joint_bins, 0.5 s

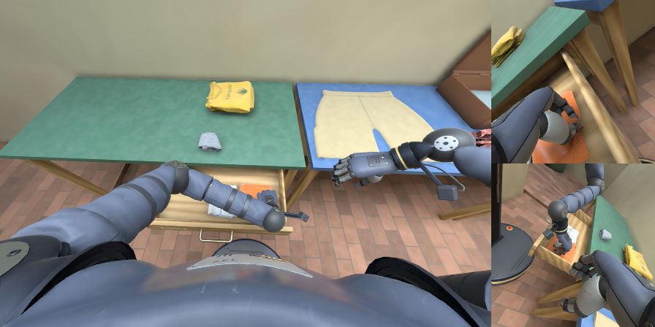R joints 82 90 -97 121 -64 58 114, 351 -305 932, 0 -1 -100, 9 100 0, 44, tips 14 18 124, 21 76 125, 4 76 125, -13 77 122, -28 79 109. L joints 50 2 -112 97 12 -90 113, 343 -86 706, 0 0 -100, -100 -1 0, 0, tips 16 -40 123, 17 -56 124, 7 -45 63, -10 -43 57, -22 -42 51. Torso joints 704. Base. Head 3 58. Camera 119 3 1401, 53 3 -85, 5 -100 0

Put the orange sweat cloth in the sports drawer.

128 128 128 128 128 128 128 116 128 128 128 128 128 128 128 128 128 128 128 128 128 128 128 126 127 127 129 127 126 129 35 127 144 132 126 114 132 127 128 133 128 130 133 128 129 133 128 128 128 128 128 128
